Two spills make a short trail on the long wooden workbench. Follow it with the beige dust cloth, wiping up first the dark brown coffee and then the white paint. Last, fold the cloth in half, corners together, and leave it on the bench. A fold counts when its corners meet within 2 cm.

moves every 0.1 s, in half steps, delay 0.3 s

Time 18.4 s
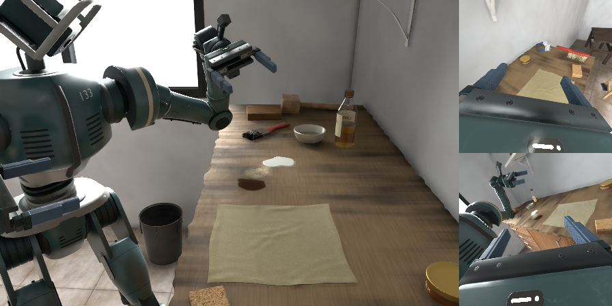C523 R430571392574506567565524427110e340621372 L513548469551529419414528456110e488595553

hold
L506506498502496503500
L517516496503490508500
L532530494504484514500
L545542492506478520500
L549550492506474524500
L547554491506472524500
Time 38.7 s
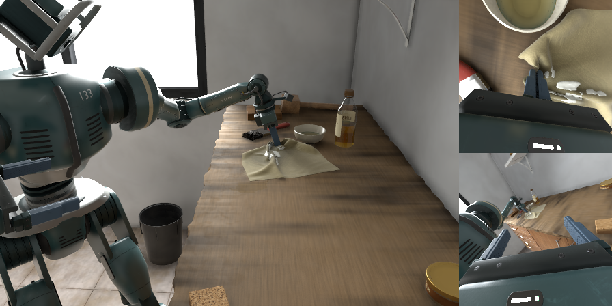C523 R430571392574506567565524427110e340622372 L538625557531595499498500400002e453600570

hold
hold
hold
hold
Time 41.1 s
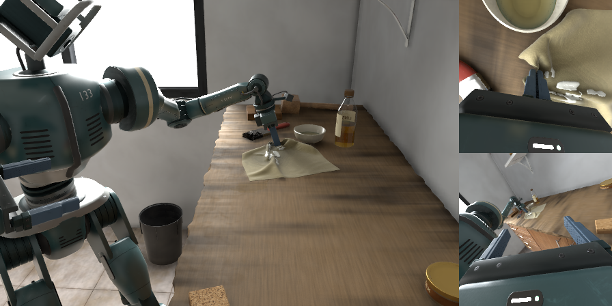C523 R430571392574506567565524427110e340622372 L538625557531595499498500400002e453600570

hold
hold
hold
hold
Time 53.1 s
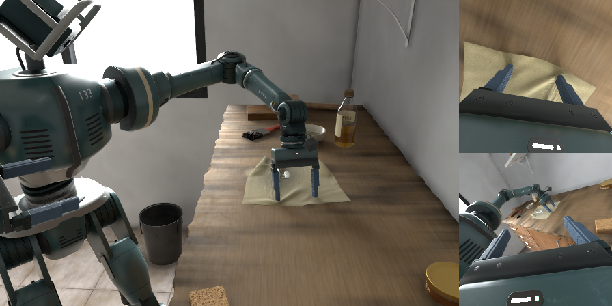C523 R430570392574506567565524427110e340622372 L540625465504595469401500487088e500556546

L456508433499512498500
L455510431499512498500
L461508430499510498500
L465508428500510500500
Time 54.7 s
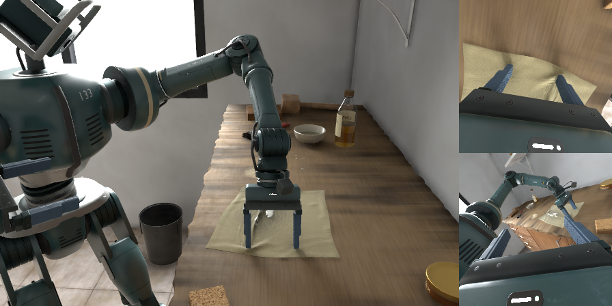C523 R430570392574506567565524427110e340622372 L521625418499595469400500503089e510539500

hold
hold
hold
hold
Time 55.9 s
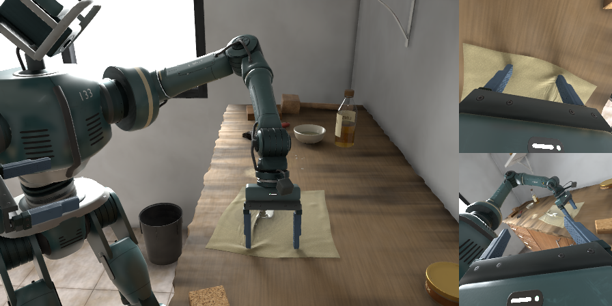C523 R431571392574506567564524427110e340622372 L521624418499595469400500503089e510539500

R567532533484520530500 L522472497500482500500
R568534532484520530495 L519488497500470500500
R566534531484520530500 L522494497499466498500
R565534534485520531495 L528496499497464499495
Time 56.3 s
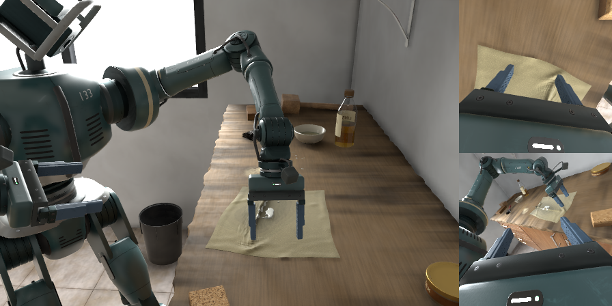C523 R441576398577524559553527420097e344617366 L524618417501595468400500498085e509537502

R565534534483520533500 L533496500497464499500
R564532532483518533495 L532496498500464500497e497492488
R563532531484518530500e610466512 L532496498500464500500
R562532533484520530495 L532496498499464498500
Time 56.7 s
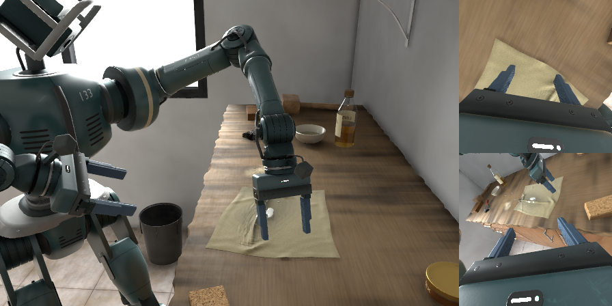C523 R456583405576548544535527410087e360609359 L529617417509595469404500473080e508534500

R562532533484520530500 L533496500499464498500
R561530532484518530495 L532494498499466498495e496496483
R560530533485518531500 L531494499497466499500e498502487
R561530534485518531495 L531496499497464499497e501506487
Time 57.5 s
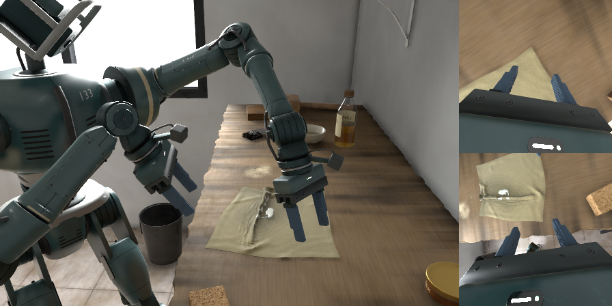C523 R482597419552585510499513401067e404592369 L542615416525594476430500429069e506532494

R525530512491510515500e528454520 L526494500499466498500e499504479
R526546514e514482515 L524498501500466500500e502514484
R519560511 L523508499498470501500e506522487
R509564506 L523516499500478500500e508528490
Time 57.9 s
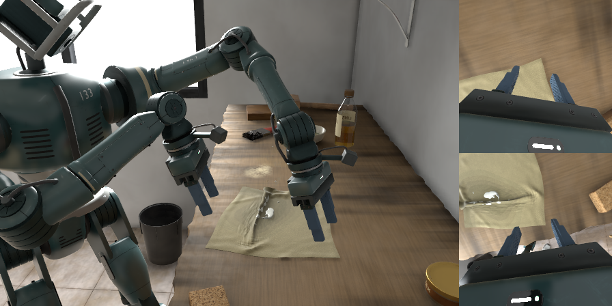C523 R490602424534594495486500401062e418580380 L549614416531594483450500413064e506533490

R501554502 L514522500
R500538500 L504524499
R498520501 L500516500499500498500
L500506500
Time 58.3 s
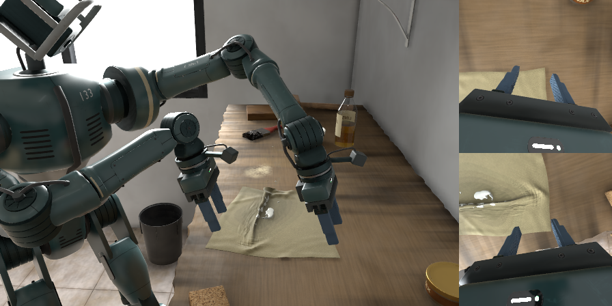C523 R494614426534594495485500401062e419581382 L554615416533594489468500405064e508538487

L500500500
hold
hold
hold
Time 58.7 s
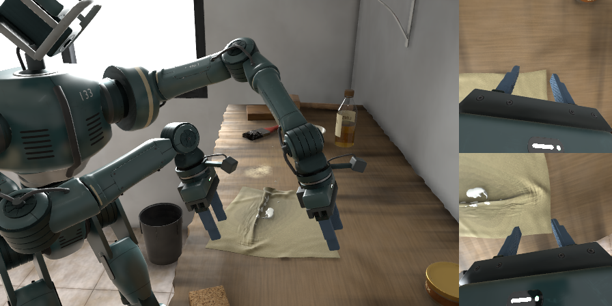C523 R494618426534594495485500401062e418584382 L554618416534593489469500405064e508539486

hold
hold
hold
hold
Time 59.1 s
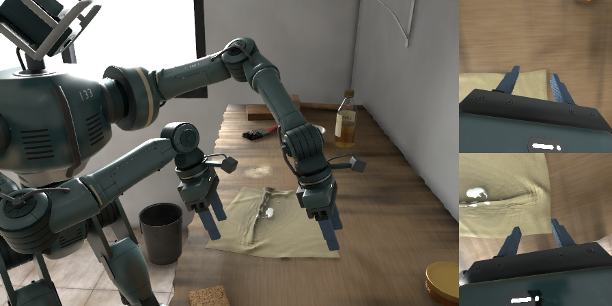C523 R494618426534594495485500401062e418584382 L554618416534593489468500405064e508539486

hold
hold
hold
hold
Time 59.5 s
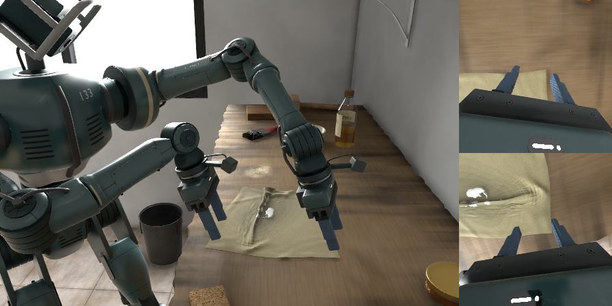C523 R494618426534594495485500401062e418584382 L554618416534593489468500405064e508539486

hold
hold
hold
hold
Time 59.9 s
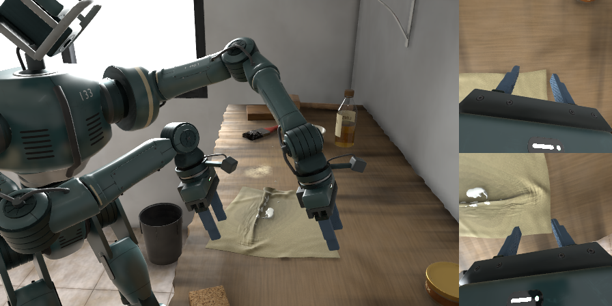C523 R494618426534594495485500401062e418584382 L554618416534593489468500405064e508539486

hold
hold
hold
hold
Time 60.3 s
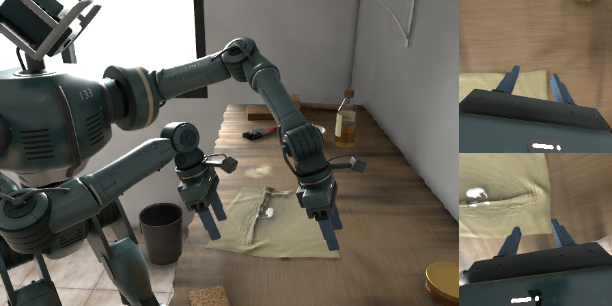C523 R494618426534594495485500401062e418584382 L554618416534593489468500405064e508539486

hold
hold
hold
hold
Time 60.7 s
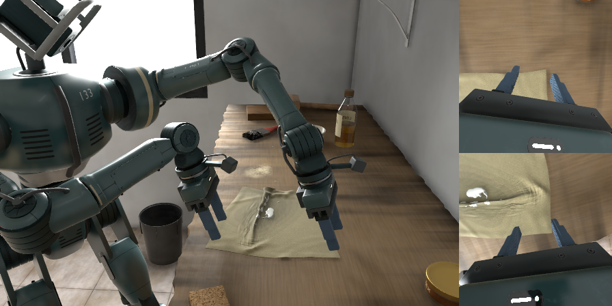C523 R494618426534594495485500401062e418584382 L554618416534593489468500405064e508539486

hold
hold
hold
hold
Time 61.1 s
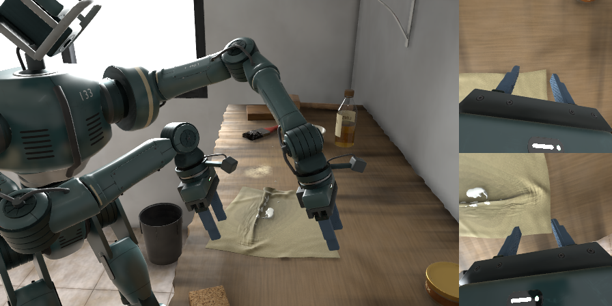C523 R494618426534594495485500401062e418584382 L554618416534593489468500405064e508539486

hold
hold
hold
hold
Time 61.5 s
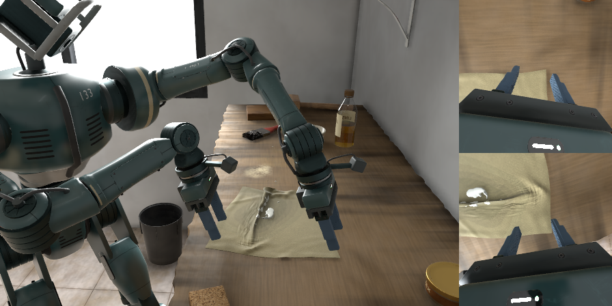C523 R494618426534594495485500401062e418584382 L554618416534593489468500405064e508539486

hold
hold
hold
hold
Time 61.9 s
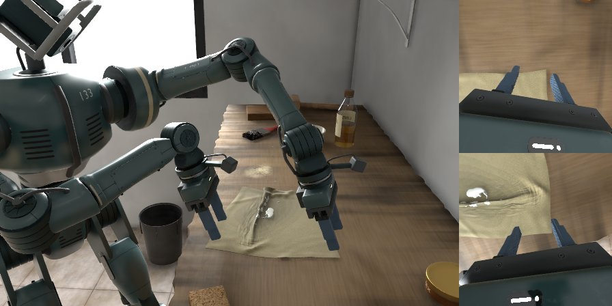C523 R494618426534594495485500401062e418584382 L554618416534593489468500405064e508539486

hold
hold
hold
hold
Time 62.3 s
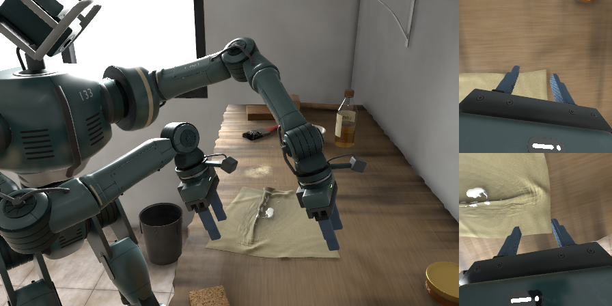C523 R494618426534594495485500401062e418584382 L554618416534593489468500405064e508539486

hold
hold
hold
hold
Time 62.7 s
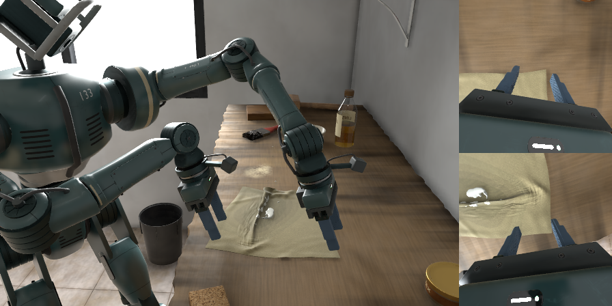C523 R494618426534594495485500401062e418584382 L554618416534593489468500405064e508539486

hold
hold
hold
hold
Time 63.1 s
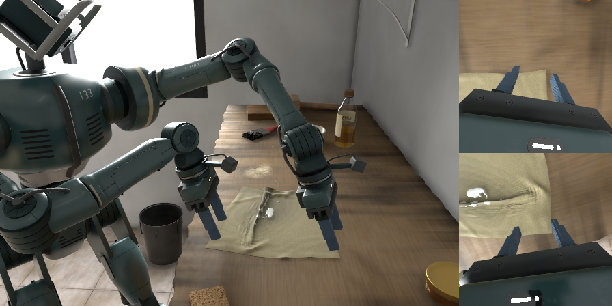C523 R494618426534594495485500401062e418584382 L554618416534593489468500405064e508539486

hold
hold
hold
hold
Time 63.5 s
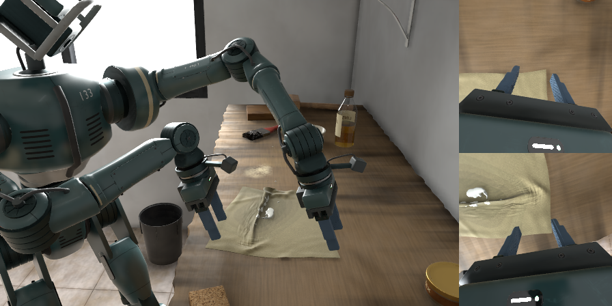C523 R494618426534594495485500401062e418584382 L554618416534593489468500405064e508539486

hold
hold
hold
hold
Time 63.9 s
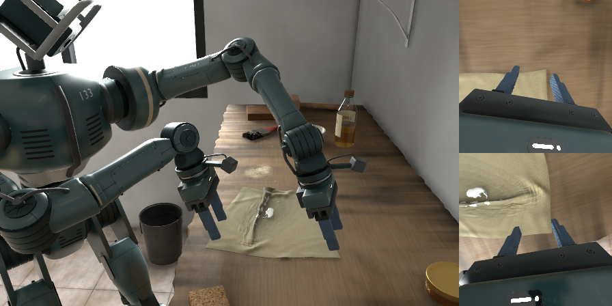C523 R494618426534594495485500401062e418584382 L554618416534593489468500405064e508539486

hold
hold
hold
hold
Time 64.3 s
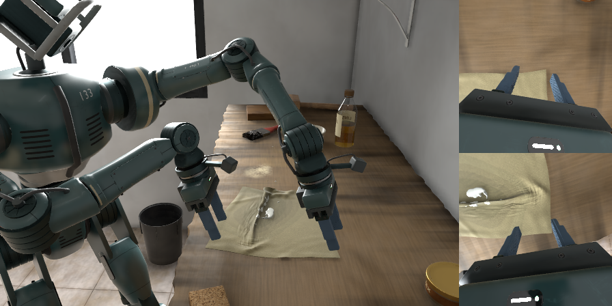C523 R494618426534594495485500401062e418584382 L554618416534593489468500405064e508539486

hold
hold
hold
hold
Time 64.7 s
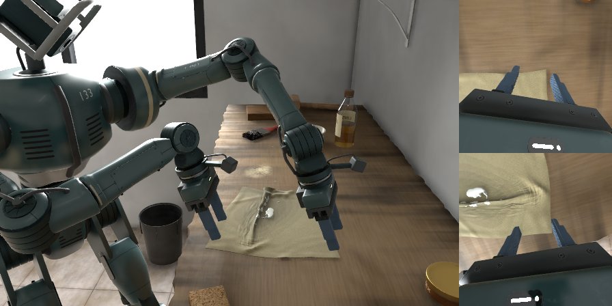C523 R494618426534594495485500401062e418584382 L554618416534593489468500405064e508539486

hold
hold
hold
hold
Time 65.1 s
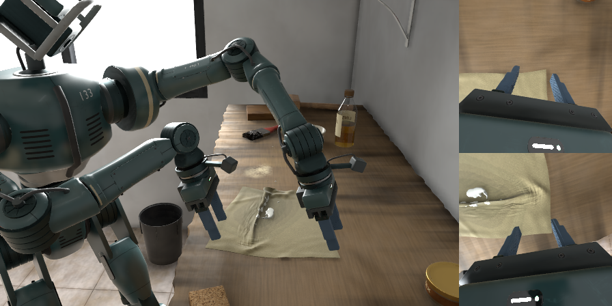C523 R494618426534594495485500401062e418584382 L554618416534593489468500405064e508539486

hold
hold
hold
hold
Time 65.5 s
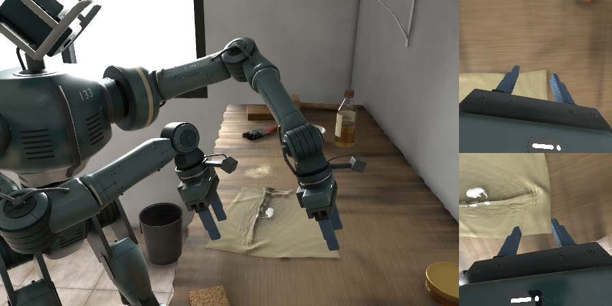C523 R494618426534594495485500401062e418584382 L554618416534593489468500405064e508539486

hold
hold
hold
hold
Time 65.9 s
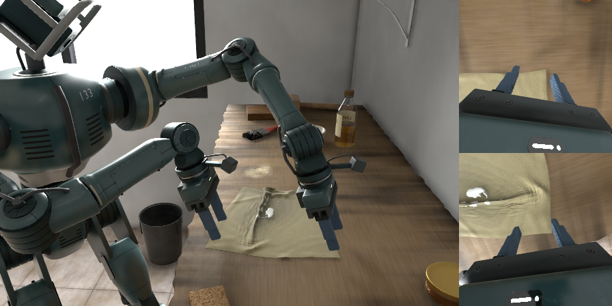C523 R494618426534594495485500401062e418584382 L554618416534593489468500405064e508539486

hold
hold
hold
hold
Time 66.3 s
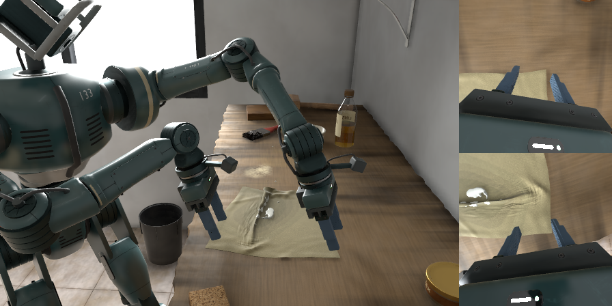C523 R494618426534594495485500401062e418584382 L554618416534593489468500405064e508539486

hold
hold
R500502500500500500493 L502502499500500500492
R500506500500500500480 L502506499500500500478
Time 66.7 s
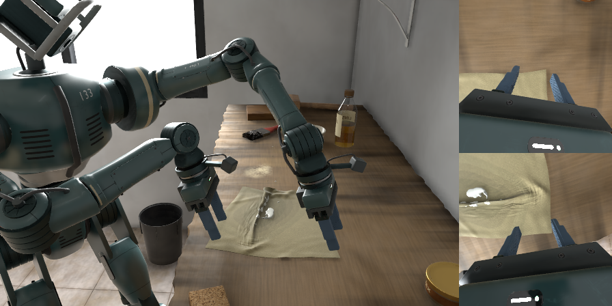C523 R494618426534594495485500401062e418584382 L554618416534593489468500405064e508539486

R500512500 L502508496
R498514501500500500476 L503508498498500501474e504512499
R498514501 L503506498e505512504
R499512503 L501504502500500500500
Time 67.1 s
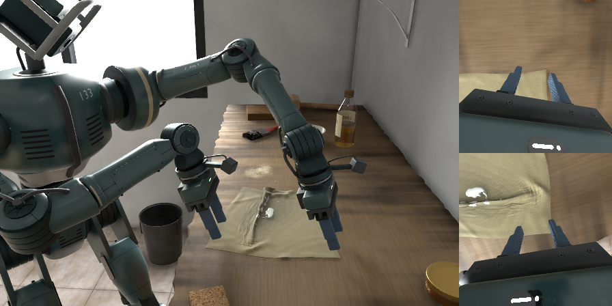C523 R494618426534594495485500401048e418584382 L554619416534593489468500405050e508540486

hold
hold
hold
hold
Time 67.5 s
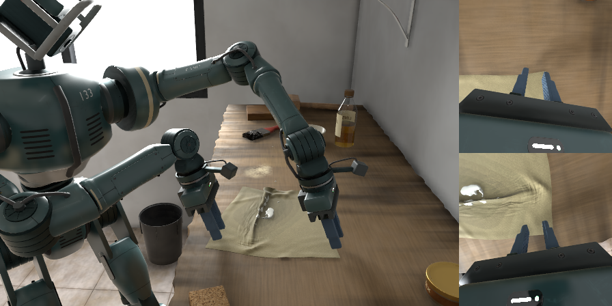C523 R493621426534594495485500401028e418585382 L555620416534593488468500405029e509541486

R500502500
R500506500 L500504500
R500508500 L500508500
R500508500
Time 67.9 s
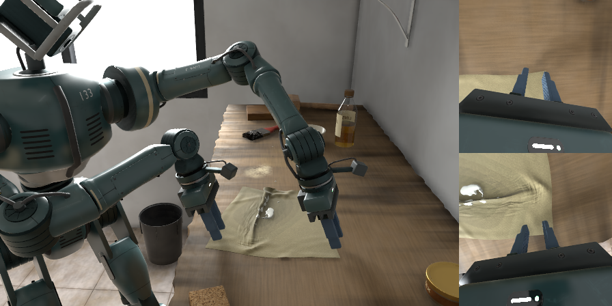C523 R493621426534594495485500401028e418585382 L555620416534593488468500405029e509541486

R499508498
hold
hold
hold
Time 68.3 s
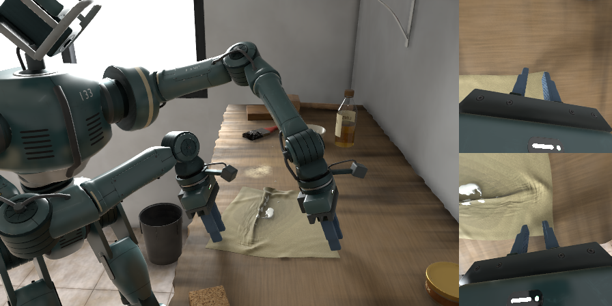C523 R493623426534594495485500401028e418586382 L555621416534593488468500405029e509542486

hold
hold
hold
R500500500500500500472 L499500503500500500471
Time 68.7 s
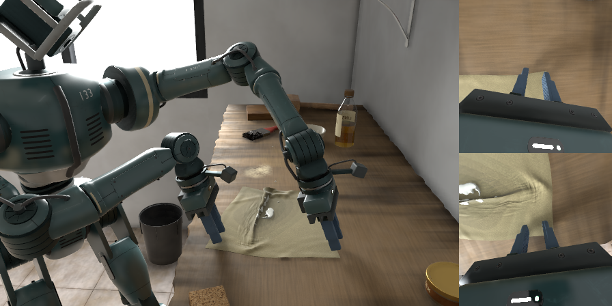C523 R493623426534594495485500401028e417586382 L555621416534593488468500405029e509542486

hold
L500500500
hold
hold
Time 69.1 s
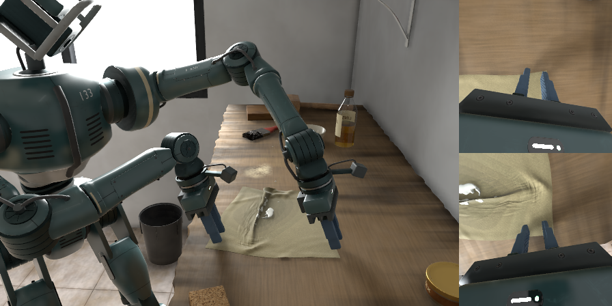C523 R493623426534594495485500401022e417586382 L555621416534593488468500405018e509542486

hold
hold
hold
hold
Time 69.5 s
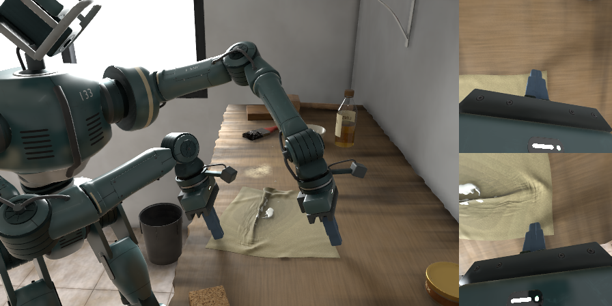C523 R493623426534594495485500401000e417586382 L555621416534593488468500405000e509542486

hold
hold
R501498502500500500510 L502500499498502497510
R501494502500500500518 L502500496497504492519
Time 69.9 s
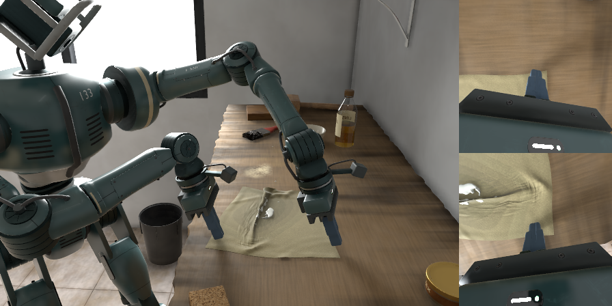C523 R493623426534594495485500401000e417586382 L555621416534593488468500405000e509542486

R500492500 L501498494496506486500
R500492500500500500519 L500496493494506483518
R500494500 L501498494494506483500
L502502496495506484500
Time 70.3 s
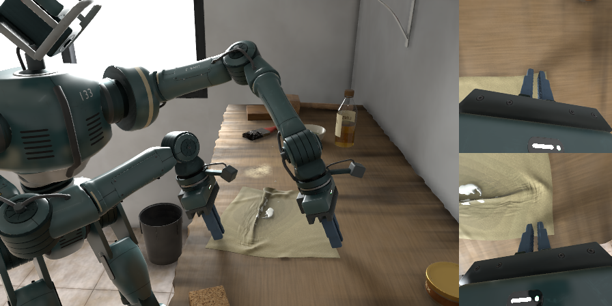C523 R493622426534594495485500401014e418586382 L555621416537592487467500406015e509541486

R500506500 L501510497
R500512500 L500514500498502497500
R500512500 L500514500
R500508500 L500510500
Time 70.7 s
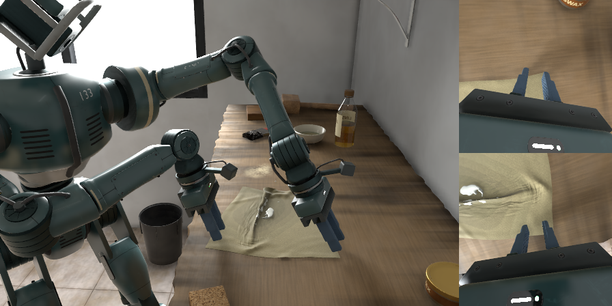C523 R493621426534594495485500401028e418585382 L555621415547586481462500407028e508539487

hold
hold
hold
hold
